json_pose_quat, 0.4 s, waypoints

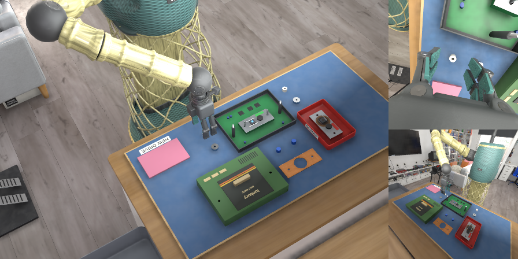R 685 -176 64, 0 0 -100, 100 -4 0, 65. Camera 1655 -652 1429, -56 25 -79, 51 85 -9
{"arm": {"position": [0.685, -0.176, 0.064], "rotation": [0.002, -0.721, -0.693, 0.000], "gripper": 0.065}}

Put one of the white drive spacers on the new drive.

{"arm": {"position": [0.684, -0.177, 0.049], "rotation": [0.001, -0.721, -0.693, 0.001]}}
